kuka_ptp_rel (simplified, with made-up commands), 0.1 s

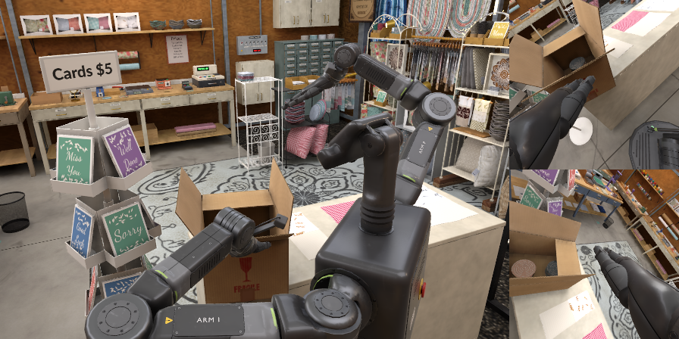R joints 20 131 7 84 130 -81 0, 329 -470 567, 0 0 -100, 100 0 0, 30, tips 55 104 75, 27 145 95, 5 153 102, -17 145 97, -40 124 84. L joints 98 40 -80 135 89 -64 49, 266 12 275, -23 -7 -97, -58 81 8, 30, tips 56 -104 74, 27 -144 97, 5 -153 102, -17 -145 97, -40 -124 84. Torso joints 322. Camera -143 706 884, 48 -80 -37, -87 -50 -3

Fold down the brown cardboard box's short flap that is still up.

R: PTP_REL {A1 0.01, A2 -0.09, A3 -0.08, A4 0.07, A5 -0.07, A6 0.07, A7 0.00}
R: GRIP(30.4)
L: PTP_REL {A1 -0.89, A2 -0.66, A3 -0.81, A4 -1.65, A5 -1.25, A6 0.78, A7 -1.47}
